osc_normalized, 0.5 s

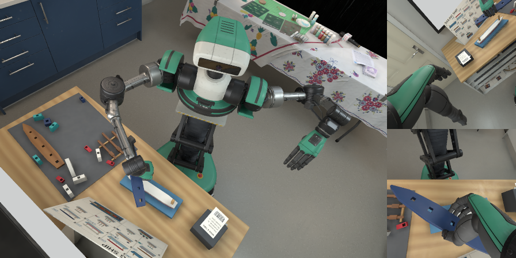R 489 -196 165, 1 -48 -88, -57 72 -40, 42, tips 15 18 124, 21 74 125, 4 74 125, -12 74 121, -28 70 110. L 297 412 364, 0 0 -100, -87 49 1, 96, tips 15 12 123, 21 -106 124, 4 -106 125, -13 -107 122, -28 -104 102. Base. Camera 894 -8 1146, -59 -1 -81, -25 95 17

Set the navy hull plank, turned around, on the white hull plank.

[0.044, 0.272, 0.003, 0.245, 0.189, 0.490, 0.44, 0.000, 0.000, 0.000, 0.000, 0.000, 0.000, 0.000, 0.000, 0.000, 0.000, 0.000, 0.000, 0.000, 0.000, 0.000, 0.000, 0.000, 0.000, 0.000, 0.000, 0.000, -1.00, 0.000, 0.000, 0.000, 0.000, 0.000, 0.000, 0.000, 0.000, 0.000, 0.000, 0.000, 0.000, 0.000, 0.000, 0.000, 0.000, 0.000, 0.000]
